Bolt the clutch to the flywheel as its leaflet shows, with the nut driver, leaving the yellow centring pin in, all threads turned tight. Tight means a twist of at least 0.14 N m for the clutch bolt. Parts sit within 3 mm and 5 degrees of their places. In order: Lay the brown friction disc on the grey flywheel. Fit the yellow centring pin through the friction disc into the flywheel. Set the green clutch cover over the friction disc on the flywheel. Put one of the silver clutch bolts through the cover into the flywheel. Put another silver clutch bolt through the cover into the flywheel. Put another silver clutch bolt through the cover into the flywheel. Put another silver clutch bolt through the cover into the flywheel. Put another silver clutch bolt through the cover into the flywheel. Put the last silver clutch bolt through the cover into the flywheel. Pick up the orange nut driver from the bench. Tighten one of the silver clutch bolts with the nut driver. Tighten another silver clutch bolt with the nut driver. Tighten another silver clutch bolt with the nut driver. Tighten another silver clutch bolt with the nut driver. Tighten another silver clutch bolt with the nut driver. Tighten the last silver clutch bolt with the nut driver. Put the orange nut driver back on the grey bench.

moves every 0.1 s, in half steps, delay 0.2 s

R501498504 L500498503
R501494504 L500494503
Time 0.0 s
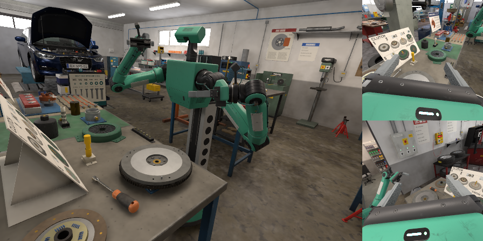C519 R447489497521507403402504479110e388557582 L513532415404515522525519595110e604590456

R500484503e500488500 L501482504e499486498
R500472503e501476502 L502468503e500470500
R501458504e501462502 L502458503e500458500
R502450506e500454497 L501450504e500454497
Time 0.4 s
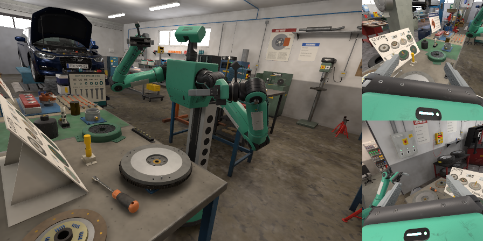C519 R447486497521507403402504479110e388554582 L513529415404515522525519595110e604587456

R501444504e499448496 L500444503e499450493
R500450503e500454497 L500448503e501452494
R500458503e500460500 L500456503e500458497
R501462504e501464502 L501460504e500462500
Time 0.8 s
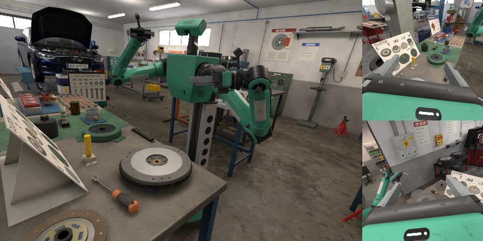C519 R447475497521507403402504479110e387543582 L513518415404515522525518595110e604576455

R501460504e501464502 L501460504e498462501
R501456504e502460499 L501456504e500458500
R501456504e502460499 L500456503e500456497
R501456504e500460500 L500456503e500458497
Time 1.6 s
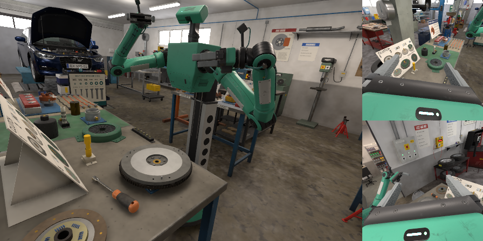C519 R447457497521507403402504479110e387525582 L513500415404515522525519595110e604559455

L501484502
hold
L500498503
hold
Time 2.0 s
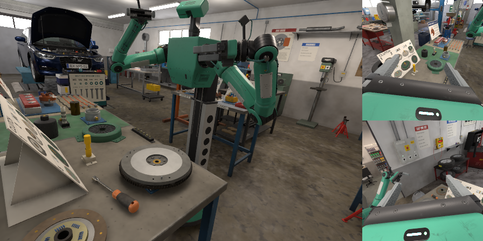C519 R447455497521507403402504479110e388522582 L513498415404515522525518595110e604555456

L501496504
hold
B502504500
B505514500
B509526500
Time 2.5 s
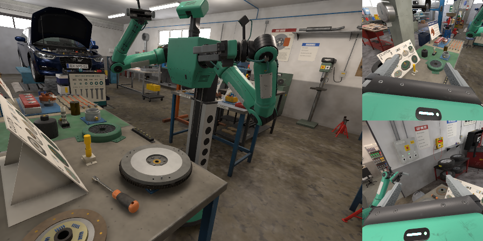C519 R447454497521507403402504479110e388522582 L513497415404515522525519595110e604555456

B513536500
B517545500
R505498496 B520552500
B522557500
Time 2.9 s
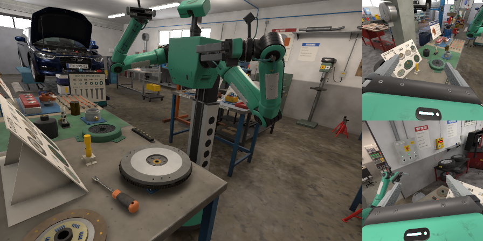C519 R451454482521507403402504479110e392522566 L517497399404515522525519595110e608555440

B523560500
B522560500
B521558500
B520554500
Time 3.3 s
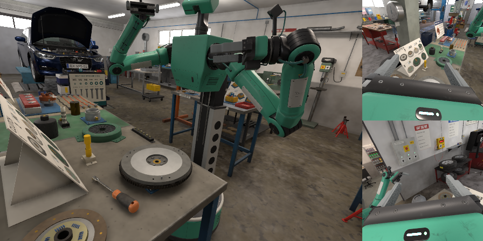C519 R458454454521507403402504479110e399522540 L524498372404515522525518595110e616555414

B518547500
B515539500
B511529500
B507518500
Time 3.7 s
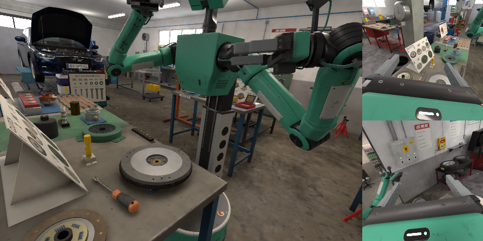C519 R464454434521507403402504479110e405522519 L530498353404515522525518595110e622555393

B503507500
hold
hold
hold
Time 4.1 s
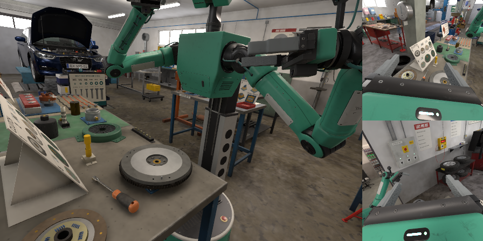C519 R466454429521507403402504479110e406522514 L532497347404515522525519595110e623555388

hold
hold
hold
hold
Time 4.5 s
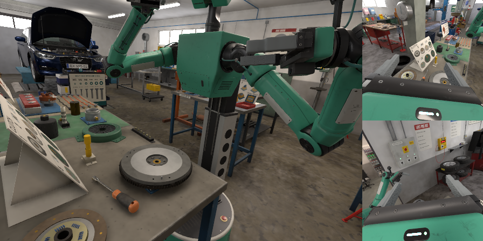C519 R466454428521507403402504479110e407522514 L532497346404515522525518595110e623555388

hold
hold
R490512513508502501500 L496504501492502499500
R476528524516504500500 L490510500482502499500
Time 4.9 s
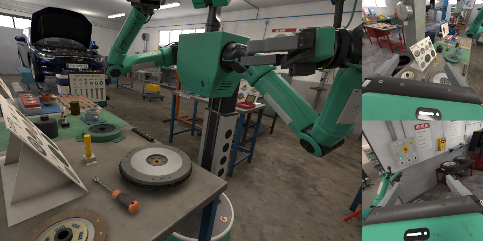C519 R466454429521507403402504479110e407522514 L531497347404515522525519595110e623555388

R460544540524508501500 L483512501473504501500
R450556550531510503460 L477516503467506501500
R447560555534512504460 L477520500463506499500
R444562555535512503460 L478522497462506500460
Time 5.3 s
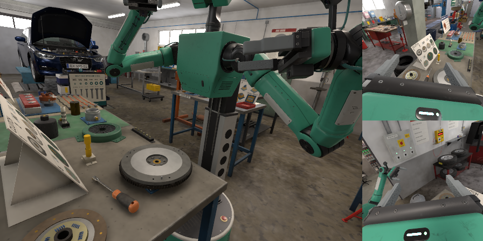C519 R458463435516524404401506485104e403521524 L528501346404519522528536589110e621555387

R446562554535514503463 L478522497462506500460
R446562554534516504500 L476522499463506499462
R444564558533516507500 L476520499463508499500
R444562558533516507500 L479520499463508499500
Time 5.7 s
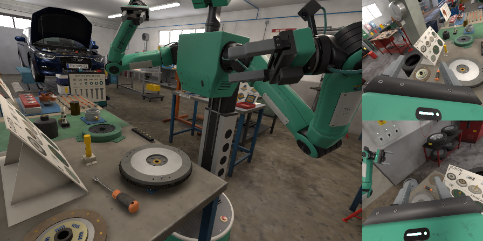C519 R447476445507545411400506495045e399518540 L523505345405525520531557576065e619556385

R442560556532518505500 L479520499463510499500
R442560556533518507500 L476520499463510499500
R442562559532520508500 L476520499463510499500
R442560559530520509500 L478522497463510499500
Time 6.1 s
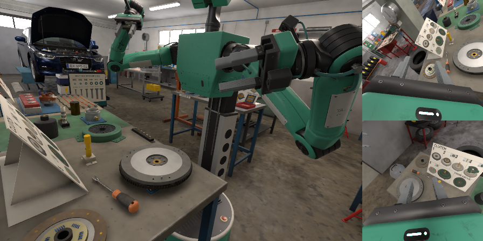C519 R433491458492568427401500511045e398517553 L517511344407532519537577552060e617555383

R444558558530520509500e502474567 L479520499463512499500
R442558559529522510500e505468570 L479520499463512499500
R443558560528522513500e508462571 L478520497465512497500
R445556559527522512500e509472557 L476520499466512499500
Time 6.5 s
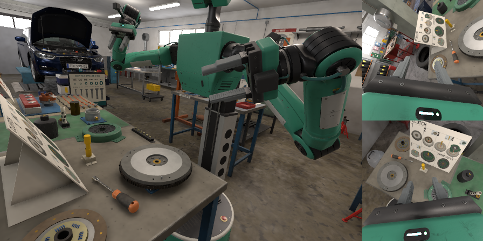C519 R422503469479580443403491523045e399512568 L513515343409537517541587529060e615555382

R448550554524520511500e510486541 L478520497466512499500
R455544546522518511500e506492533 L479524499465514497500
R468528533515512509500e506484523 L479522499463514496500
R482516522509508505500e502488516 L479522499465514497500
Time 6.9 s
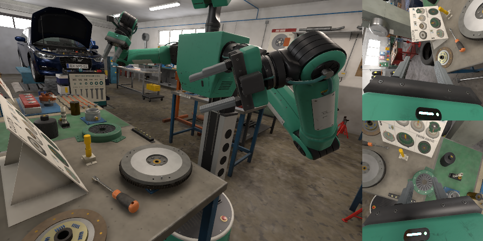C519 R409516482463587466410476535045e401508579 L507521342411543515543590498060e613554380

R493506511e501492507 L479520499465516497500
L478522497466516496500
L479520496466516496500
L479520499466516496500
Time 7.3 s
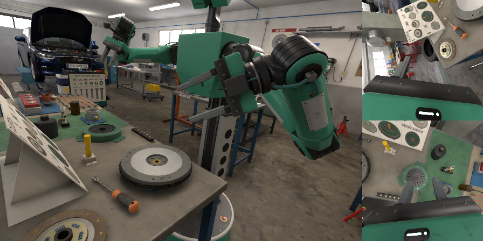C519 R406519484460587471412472537045e402506581 L502526341414549513544585469060e611553378

L479522499466516496500
L479520499468518498500
L479520499468518498500
L480522498466518496500
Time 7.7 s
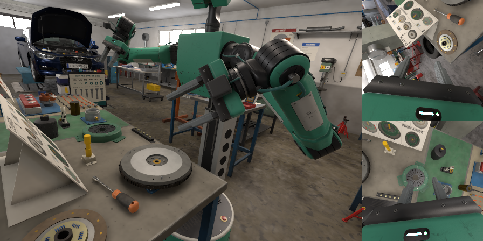C519 R407519484460587471412472537045e402506581 L497531340416554510541574447060e609552376

L480522498468518495500
L479522499468520495500
L479520499468520495500
L480520498468520495500
